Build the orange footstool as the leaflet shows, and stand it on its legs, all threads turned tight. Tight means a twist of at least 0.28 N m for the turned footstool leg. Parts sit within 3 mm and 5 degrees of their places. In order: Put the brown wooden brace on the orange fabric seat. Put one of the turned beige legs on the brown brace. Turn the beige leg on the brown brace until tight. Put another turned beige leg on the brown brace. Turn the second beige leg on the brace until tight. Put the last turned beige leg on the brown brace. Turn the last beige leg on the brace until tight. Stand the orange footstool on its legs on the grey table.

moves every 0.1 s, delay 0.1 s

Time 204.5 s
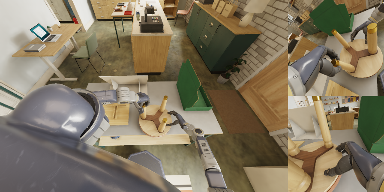C555 R545689325432570521516486598087t527496625i521598626m505599625r487599622l472599605e566630215 L493644330499600500415499447019t517471624i524438624m506436625r490460559l479461554e392575304 E532554

L500502499500529499500t498485495i499506498e522444542
L500502500500527500500t497486496m500508497l500499499e525458537
L500502502501524500500t498487496r499499499l500499499e517492522
L500502501501524500500t498485496m500509497e509525509
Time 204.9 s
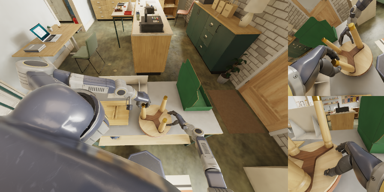C555 R545690325431570521516486598087t527496625i521598626m505599625r487599622l472599605e565630215 L493644330499600500401499487020t516472624i524438625m506436625r490459557l479459552e396558313 E532554

L500501501500525499500t497482495r500499499l500499499e508540505
L500502501500534499500t498481494i498507498m499510497r500498499
L500502501500544500500m499509497
L501502500500550500500t497482494
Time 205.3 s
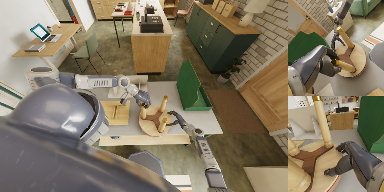C555 R545689325432570521516486598087t527497625i521598626m505599625r487599622l472599605e566630215 L493644331500600500406500533019t517471624i524437625m506436625r490457556l478458551e400571315 E532554

L501501500500552500500t497483495i499508498e549511540
L501501500500552500500
L502501500500552500500e558499538
L502501499500552500500t496485496i499507498
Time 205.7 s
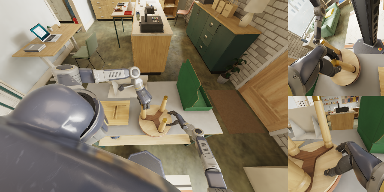C555 R545689325432570522516486598087t527496625i521598626m505598625r487599622l472599605e565630215 L493644331500600500456500590019t517471624i524437625m506436625r490457556l478458551e416572328 E532554

L502501499500551500500t496486496m500509497e560496528
L502501499500535500500t495486496i499506498m500508497
L502501499500514500500t495487496
Lt494488496
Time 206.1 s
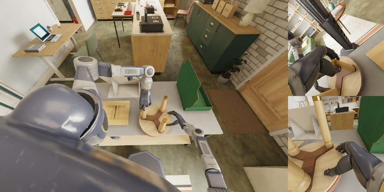C555 R545689325432570522516486598087t527496625i521598626m505598625r487599622l472599605e565630214 L492644331500600500514500599020t517471624i524437625m506436625r490457556l478458551e428570334 E532554

Lm501507497
Lt494486496m501508497
L502501498500501500500t496477492i498511497m500513495r500500501l500500501
L501501498500502500500t497470488i497514495m499516493
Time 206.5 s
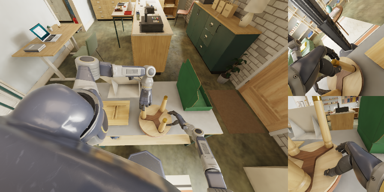C555 R545689325432570522516486598087t527496625i521598626m505598625r487599622l472599605e565630215 L493644331500600500515500599020t517471624i524437625m507436625r490457556l478458551e429570334 E532554

L501501498500504500500t497471488
L501501498500506500500t497471488i498514495m499517493r500500499l501500499
L501501497500514500500m500516493
L500501497500524500500t496472489e533496510
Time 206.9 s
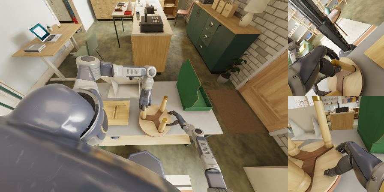C555 R545689325432570522516486598087t527496625i521598626m505598625r487599622l472599605e565630214 L492644331500600500522500597018t517470624i524438625m505436625r490457556l478458551e431570335 E532554

L500501497500531500500t495474490i498512496m500515494
L500501497501535500500t495475490i498511496m500514494
L500501496500537500500t494476491i498510497m500513495e536496507
L500501497500537500500t492477491i498509497e535493506
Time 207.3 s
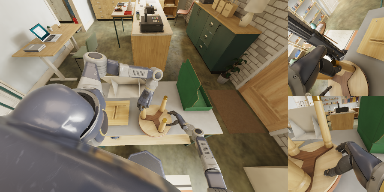C555 R545689325432570522516486598087t527496624i521598626m505598625r487599622l472599605e565630214 L492644331500600500564499577017t519471624i524440624m506437625r490457556l478458551e441566337 E532554

L501501496500525500500t491478492i498506498m500512496
L502501495499510500500t490480493i499504499m500512495
L502501495499503500500i499503499
Lt489482493
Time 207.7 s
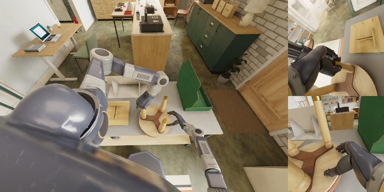C555 R545689325432570521516486598088t527495624i521598626m506598625r487599622l472599605e565630214 L492644331500600500583500555015t519469624i523442624m506436626r490457556l478458551e445565338 E532554

Lt489483494m500511496
Lt489484494i499503499m500512495
Lt493485495m500508497l499500500
Lt493488496i500498501
Lt492502501i501484504m500499500r500505506l500501502
Lt493525503i500469504m500486502r499503534l504507519
L502501495t496535501i499467501m499471502r497471562l502495546
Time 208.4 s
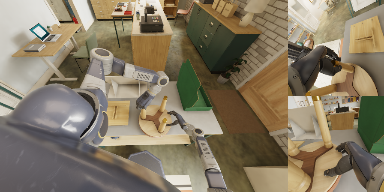C555 R545689325432570521516486598087t527496624i521598626m506598625r487599622l472599605e565630214 L492644330500600500584500555033t514477626i524424629m506432626r490464567l479462556e445565338 E532554

Lt501535497i497474497m498466500r496436556l496459554
Lt502522496i498483496r498434528l492435532
Lm499487498l493445505
Lm499493498r501488498l497474493
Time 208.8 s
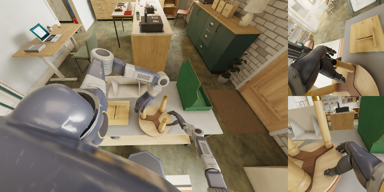C555 R545689325431570521516486598087t527496625i521598626m506599625r487599622l472599605e565630215 L492644330500600500584500555096t515511623i521397625m504398627r487397622l473405607e445565338 E532554

R498505493t492499500 L499501499500499500500t500498501i500501501m500499499r500501499l499501500
R503499492i500501500m498500500 L499501499500481500500t500489501i500510500m500510499r500511500l500505502
R510489492t491497500i500502500m498501500r500501500 L500501499500459500500t500489501i500512500m500511499r500512500l499506502e488512497
R512475495503501503500t491496500i500502500m499502501r500502500l500501499 L499501498500449500500t500487501i500510500m500512500r500511500
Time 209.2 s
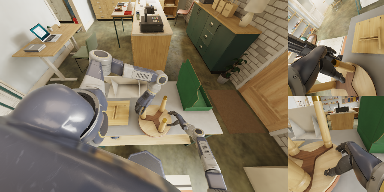C555 R547687324432570522516486598089t521495625i521599626m504599625r487599622l472599605e564630212 L492644330500600500563500578085t515505624i521406625m504404625r487405622l473410609e439567337 E532554

R508464499504501509500t494498499m500502500 L498500498501447500500m500505500r500505500e475514492
R502461502505501513500t497500500l500502499 L498500498500447499500m500504500e471512489
R498462504506502515500t498500500 L499501498500447499500t500502499m500501500r500501500
R496464505506503516500 L499501498500446500500t500495501i500507500m500505500e468512482
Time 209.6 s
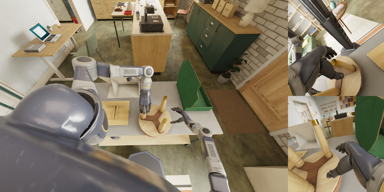C555 R549670327422555529522482596093t515493624i521600626m504601625r487601622l472599605e564630211 L492644330500600500486500599071t515496625i521411626m504410625r487410622l473412610e420572330 E532554

R494465506506502516500 L499501499500446500500t500501500i500499500m500500501
R494465507506502516500 L499501499500447500500t500490500i500504500m500503500e469506477
R495465507506502516500 L499500498500448500500t501480498i499508500m500505500
R495465506506502517500 L499491498500465500500t501475497i499513499m500507499e486495489
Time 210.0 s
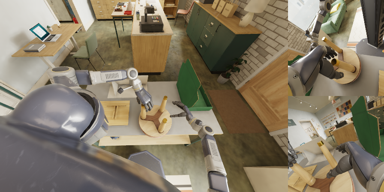C555 R546653332412532536530479593093t515493625i521600626m504601625r487601622l472601604e563630213 L492644330500600500417500556056t515486625i521416626m504414625r487410622l473412610e402573316 E532554

R495465506506503517500 L499480497500487499500t500509499i500495500m500497500e501490503
R495467507506503515500 L499478500496496499500
R495469507505502514500 L498484502490496498500
R496475505504502512500 L497492504486494497500
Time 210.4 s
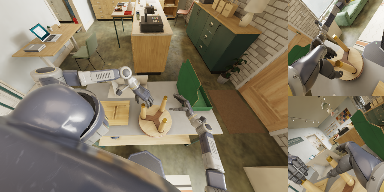C555 R544637337409507541539479590093t515493625i521600626m504601625r487601622l472601604e562630215 L492635331502600492410505543066t515493625i521412626m504411625r487410622l473412610e398570313 E532554

R497481502504502509500 L496499504485493497500
R497489499502501506500 L495503503484493497500
L496504502484493496500
L496504503485493497500e516515512
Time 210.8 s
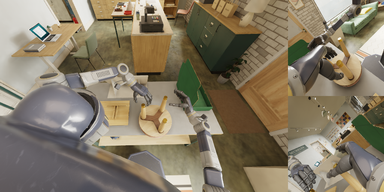C555 R543631339410497543542480588093t515493625i521600626m504601625r487601622l472601604e561631216 L491635332510594469407520530068t515495624i521412626m504411625r487410622l473412610e399577311 E532554

L496504503485493497500e517513513
L497504503485493497500
L496505503485493497500
L496505503484493497500
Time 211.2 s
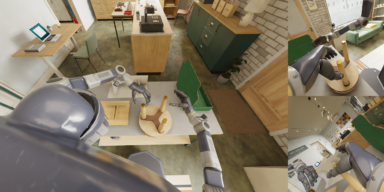C555 R543631339410497543542480588093t515493625i521600626m504601625r487601622l472601604e561631216 L489636333519584449405529513069t515495624i521412626m504411625r487410622l473412610e400582311 E532554

L496504502484493497500
R500500496 L496504502485493497500
L496505502485493498500e520522507
L496505502485493498500e522526504
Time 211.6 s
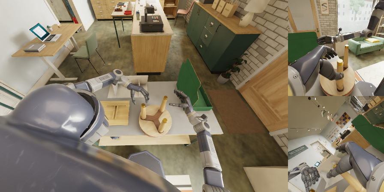C555 R543631339410497543542480588093t515493625i521600626m504601625r487601622l472601604e561631216 L488637335529568433406535495069t515495624i521412626m504411625r487410622l473412610e403590309 E532554

L495505501484493497500e522525504
L495505501484493497500e521519506
L496505501485493497500e521517506
L496504501485493497500e522518505
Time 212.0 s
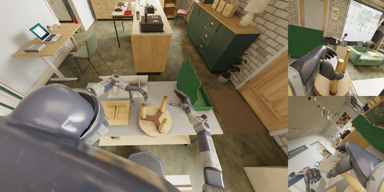C555 R543631339410497543542480588093t515493625i521600626m504601625r487601622l472601604e561631216 L487639337540548422410536476069t515495624i521412626m504411625r487410622l473412610e407600305 E532554

L496504500484493497500
L496505500484493497500
L496505500485493497500
L496504500485493497500e520514504
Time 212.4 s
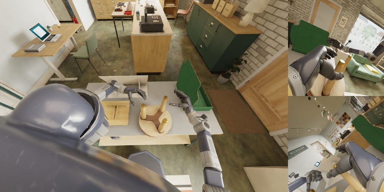C555 R543631339410497543542480588093t515493625i521600626m504601625r487601622l472601604e561631216 L485640338551526418415532457069t515495624i521412626m504411625r487410622l473412610e411607301 E532554

L496504500485493497500e520515502
L496504499485493497500e519512503
L496503498485494497500e518511503
L497503498488495498500e516508505
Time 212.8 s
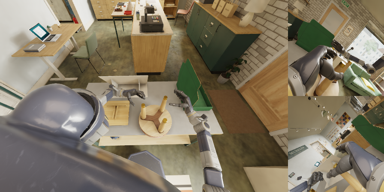C555 R543631339410497543542480588093t515493625i521600626m504601625r487601622l472601604e561630216 L484641339561502421423523441069t515495624i521412626m504411625r487410622l473412610e415614295 E532554

L498502498491496499500
L499501497495498499500
L499500497
L500499497500500500500
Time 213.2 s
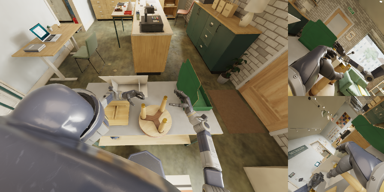C555 R543631339410497543542480588093t515493625i521600626m504601625r487601622l472601604e561631216 L484642340563496423425520437069t515495624i521412626m504411625r487410622l473412610e416616294 E532554

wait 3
R500500495 L500499496
R500501494 L501498495
R500501494
L500498496
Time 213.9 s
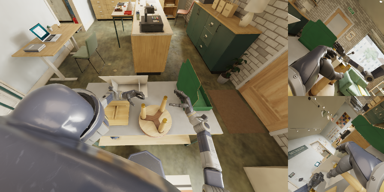C555 R543631338410497543542480588093t515493625i521600626m504601625r487601622l472601604e560631215 L484641339563497423425520437069t515495624i521412626m504411625r487410622l473412610e416616293 E532554

hold
hold
L499500497
R500504496e515499513 L499503497e508501515
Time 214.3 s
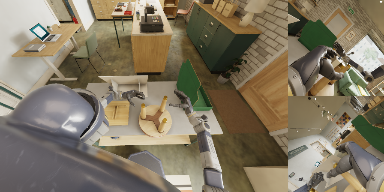C555 R543631338410497543542480588093t515493625i521600626m504601625r487601622l472601604e560631215 L484641339564496423425520437069t515495624i521412626m504411625r487410622l473412610e416616293 E532554

R500511496e515505513 L500509497e507507515
R501518496e512512513 L500516497e508514515
R500523496e510515514 L500522497e510518516
R499526497e509516514 L500525497e511518516
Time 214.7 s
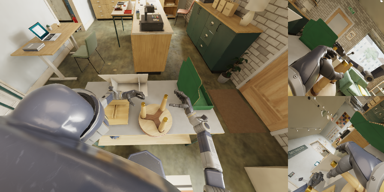C555 R543632338410497543542480588093t515493625i521600626m504601625r487601622l472601604e562630216 L484642340564497423425520437069t515495624i521412626m504411625r487410622l473412610e416616294 E532554

R499523497e509516514 L500522496e509518515
R499520496e510516513 L500521496e508518514
R500520496e510516512 L499520497e508518514
R501521496e510516513 L499520497e508518514
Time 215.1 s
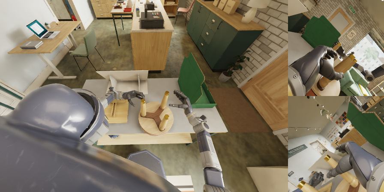C555 R543633339410497543542480588093t515493625i521600626m504601625r487601622l472601604e562630216 L484643339564496423425520437069t515495624i521412626m504411625r487410622l473412610e417616294 E532554

R500521496e510516513 L500520497e508518514
R500520496e509516512 L500519497e507518513
R500520496e509516512 L500519497e507518513
R499519496e509516512 L500518497e507517513
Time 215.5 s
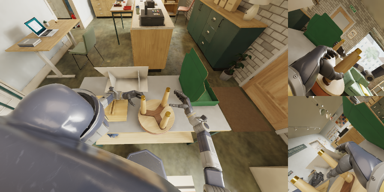C555 R543633339410497543542480588093t515493625i521600626m504601625r487601622l472601604e562630216 L484643340564496423425520437069t515495624i521412626m504411625r487410622l473412610e417616294 E532554

R500515497e510516511 L500514497e505517511
R500509497e510510511 L500508497e504511510
hold
hold
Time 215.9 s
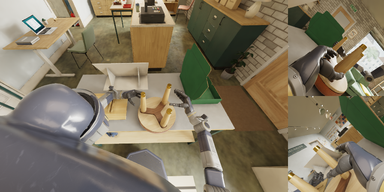C555 R543631339410497543542480588093t515493625i521600626m504601625r487601622l472601604e562630216 L484641340564496423425520437069t515495624i521412626m504411625r487410622l473412610e416616294 E532554

hold
R500501496
hold
R493499501500496500500t500507500i500493500m500491500r500492500l500493503 L505498490t500494500i500503500m500505500r500505500l500502500
R481497510500489500500t500511500i500489500m500488500r500488500l500490504 L514496479l500502500
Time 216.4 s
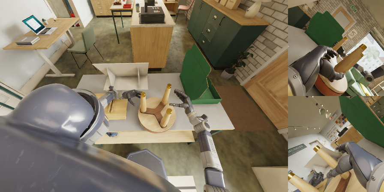C555 R543631339409497542542480589092t515493625i521600626m504601625r487601622l472600604e563630217 L485641339564497423425520437068t515495624i521412626m504411625r487411622l473412610e416616293 E532554

R472496514500485500500t500510499i500491499m500488500r500488500 L520496471500499501500i500503500m500505500r500505500l499501499
R467496512500484500500t500509499i500491499m500489500r500489500l500491502 L523498468i500503500m500503500r500503500l499498499e504509484
R466498507500484500500t500504500i500497500m500495500r500495500 L523499469t500498500i500500499m500501500l499497498e505507489
R468499503500485500500t500505500i500495500m500496500r500496500 L520499472t500490500i500504500m500502500l499497498e507507492
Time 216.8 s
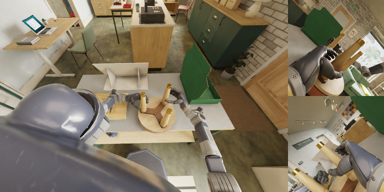C555 R530630345402497520520480596064t515507624i521586625m504585625r487585622l472588609e569624233 L494640328564497423425520437058t515489624i521416626m504417625r487417622l473418611e416621280 E532554

R473499499500488500500t500505500m500499500 L516499477t500498500i500501500m500501500l499497498e507506495
R479499498500491499500t500514500i500493500m500497500 L512499481t500502500i500502500l499497498e506504500
R487499497500494499500t500504500i500498500m500499500 L507499486l499497498
Rt500498500i500501500 L502500493501500500500l499497498
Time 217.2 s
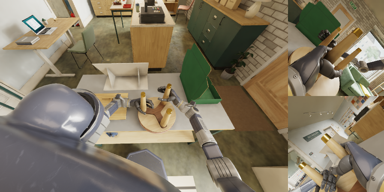C555 R519629345400497503503480598050t515516624i521581625m504582625r487583622l472585609e569620241 L501639320564497423425520437054t515487624i521418625m504418625r487417622l473418611e417623274 E532554

R499501496i500502500 Ll499496498
Ll499496498
Ll499496498
Ll499497498
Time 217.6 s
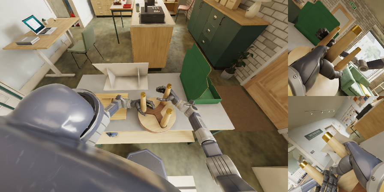C555 R518629345400497502502480598056t515512624i521582625m504582625r487583622l472585609e569620241 L501639319564497423425520437055t515488624i521418625m504418625r487417622l473418611e417623274 E532554

Lt508493500i500507500m500507500r500507500l497495499
Lt516481500i501507501m499508502r499509501l494502501
Lt514474497i502515498m500515496r499515497l499515502
Lt508466489i501515497m500515495r499515497l499515502
Lt503465483i501515496m501514494r500514496l502514501
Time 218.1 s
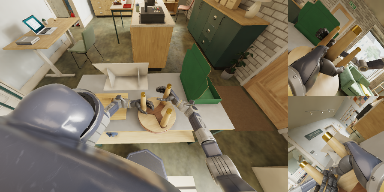C555 R518629345400497502502480598056t515512624i521582625m504582625r487583622l472585609e569620241 L501639319564497423425520437021t530467623i522431625m504431624r486430620l470427613e417623274 E532554

Lt501468479i499514495m501513493r501514495l504514499
Lt500474478i499514494m501513493r502513494l505513498
Lt499479479i498514494m500512492r502513493l505513498
Lt497481479i498513493m500511491r502512492l505513496
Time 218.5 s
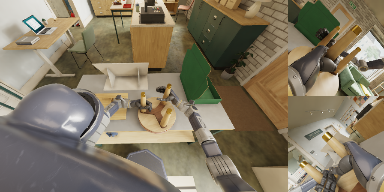C555 R518629345400497502502480598056t515512624i521582625m504582625r487583622l472585609e569620241 L501639319564497423425520437000t533435606i522443620m505448615r488448614l474444612e417623274 E532554

Lt498482481i499513493m500511491r502511492l505512496
Li499513493m500510490r501510491l505512495
Li499513493m500509490r501510490l505512494
Li499513493m500508489r501509490l506511494
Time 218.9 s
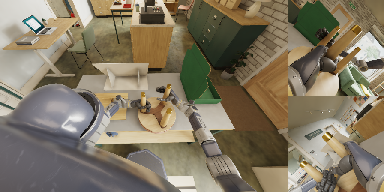C555 R518629345400497502502480598056t515512624i521582625m504582625r487583622l472585609e569620241 L502639319564497423425521437000t533432603i520448617m505462603r490462603l477455608e418623274 E532554

Rt508507500i500493500m500493500r500493500l500494500 Li500512492m500507489r501508489l507510494
Rt516519500i501493501m499492502r499490501l498485502
Rt514525498i501484498m500485496r499485497l499485501
Rt508534489i501485497m501485495r500485497l500486500
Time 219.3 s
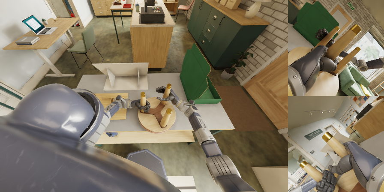C555 R518629345400497502502480598037t526523625i522576626m503575626r487575622l471575610e569620241 L502639319564497423425523437000t534431601i521455612m505470591r491472591l478461606e418623274 E532554

Rt503535484i501485497m501486495r501486496l502486499
Rt501532480i500485495m501487494r501486495l503487498 Lt504486484m501502492r501505490
Rt500526477i499486494m500487492r501487494l504488497 Lt504486485
Rt499522479i498486494m500488492r502487493l505488496 Lm500501493r501503491
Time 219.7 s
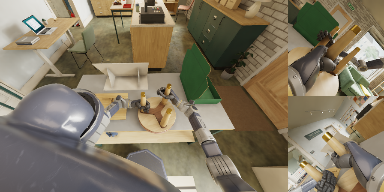C555 R518629345400497502502480598000t532561609i523559622m505556618r487556616l473557609e569621241 L502639319564497423426523437000t537431598i521456611m505472586r492475585l477460606e418623274 E532554

Rt499519482i498487493m500489491r502488492l504489495 Lt501487488i499505497m500499495r500501493
Rt499517485i499487493m501489491r502489492l504489494 Li499504498m500499496r500501493l507506496
Rt499515487i499487493m500490490r501489491l504489493 Lt501487489m500498496r500500493l508505496
Rt496515490i499487493m500491490r501490490l504490493
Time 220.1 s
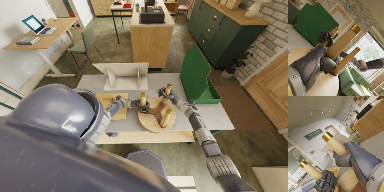C555 R518629345400497502502480598000t534569604i522555619m505541606r490540606l478543602e569620241 L502639319564496423426524437000t539431597i521457611m506471580r492476578l477462606e418623274 E532554

Rt497514490i499487493m500492490r501491490l504491492
Rt499507499i499491497m501497493r500497493l502497496 Lt501487488m500498495l506506496
Rt498515486i498488493m501494489r501493489l504494493
Rt495519482m500494489r501493489l505493491
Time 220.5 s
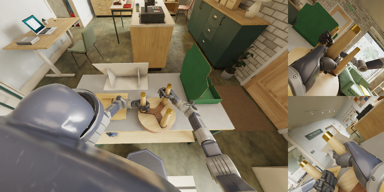C555 R518629345400497502502479598000t536570606i521552617m506533594r491531595l480536596e569620241 L502639319564496423426524437000t540431597i521457611m506470578r492476577l477462606e418623274 E532554

Rt496518481i500488492m500496490r501494489l505493491
Rt497515485m500499493r501497491l506494491 Lt500487490l507506495
Rt497514486m500501495r501497491l506494491
Rm500501495r501497489l505494491
